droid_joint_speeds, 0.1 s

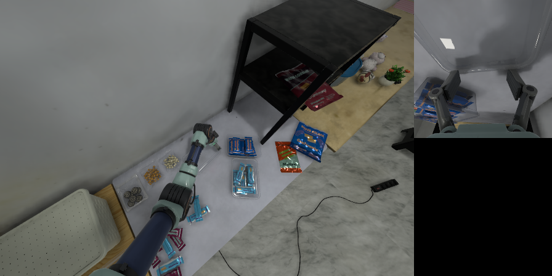R joints -37 27 62 -14 -77 39, 466 284 16, 31 -6 -95, 0 100 -7, 80. Torso joints 288. Base. Camera 236 49 799, 25 34 -91, 81 -59 0

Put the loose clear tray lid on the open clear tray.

[0.03, -0.24, 0.39, 0.15, 0.02, -0.73, 0.17, 0.000, 0.000, 0.000, 0.00]
